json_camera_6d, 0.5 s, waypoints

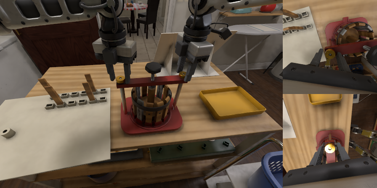R 151 -73 423, 0 72 70, 27 67 -69, 45. L -72 -54 404, 0 72 70, 96 18 -20, 45. Base. Head 5 44. Camera 463, 0 -72 -70
{"right": {"position": [0.151, -0.073, 0.423], "rotation": [0.963, -0.187, 0.194, 0.269, 0.672, -0.689], "gripper": 0.045}, "left": {"position": [-0.072, -0.054, 0.404], "rotation": [0.269, -0.671, 0.691, 0.963, 0.185, -0.196], "gripper": 0.045}, "base": [0.000, 0.000, 0.000], "head": [0.096, 0.770]}

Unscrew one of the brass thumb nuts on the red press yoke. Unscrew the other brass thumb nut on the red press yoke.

{"right": {"position": [0.151, -0.073, 0.424], "rotation": [0.978, 0.148, -0.150, -0.211, 0.683, -0.700], "gripper": 0.045}, "left": {"position": [-0.072, -0.054, 0.404], "rotation": [0.686, -0.506, 0.524, 0.728, 0.478, -0.492], "gripper": 0.045}, "base": [0.000, 0.000, 0.000], "head": [0.098, 0.770]}
